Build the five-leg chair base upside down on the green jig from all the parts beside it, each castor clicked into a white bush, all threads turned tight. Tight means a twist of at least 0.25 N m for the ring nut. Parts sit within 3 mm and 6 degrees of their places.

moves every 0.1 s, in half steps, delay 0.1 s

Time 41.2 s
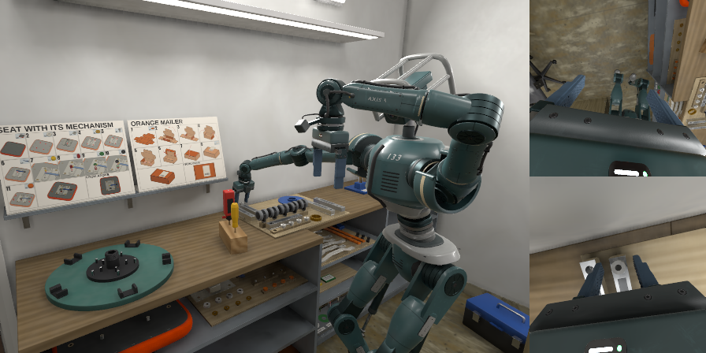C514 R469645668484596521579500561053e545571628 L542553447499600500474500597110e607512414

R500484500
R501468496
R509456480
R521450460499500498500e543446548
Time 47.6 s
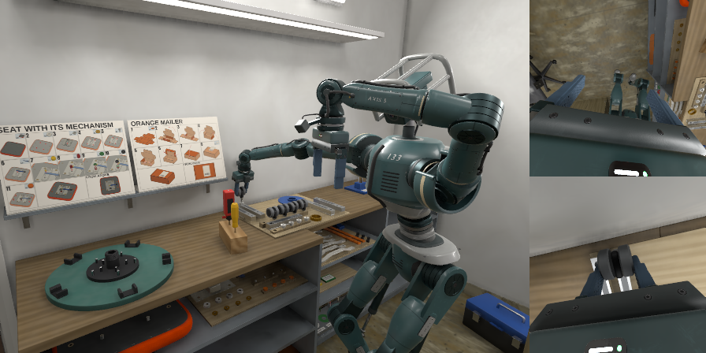C514 R469632668484597520579500561047e546564630 L542553447499600500474500597110e608511414

R500506500
R500508500
R500510500
R500510500
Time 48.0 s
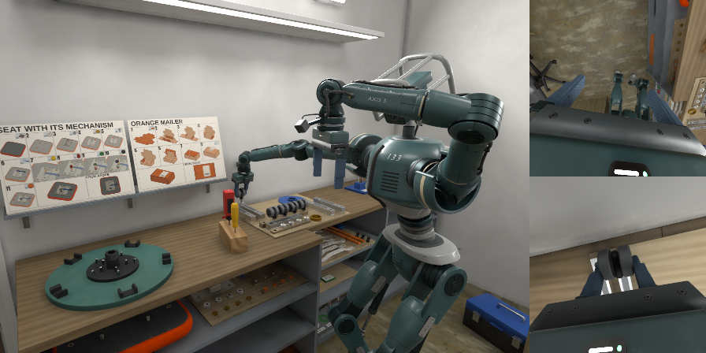C514 R469633668484597520579500561047e546565629 L542553447499600500474500597110e608511414

R500506500
hold
hold
R500508500
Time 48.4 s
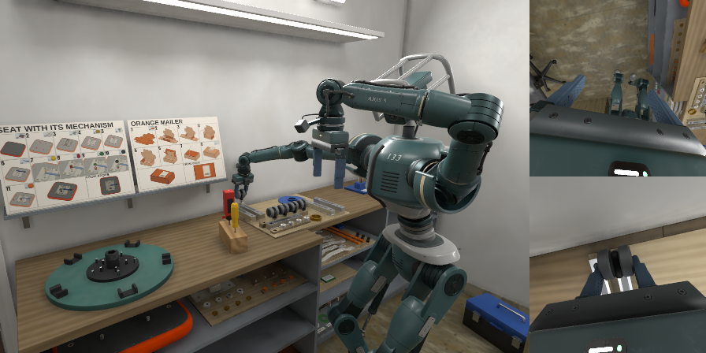C514 R469635668484597520580500561047e545566629 L541553447499600500474500597110e608511414

R500518500
R501524498
R502526501
R506530500499500498500
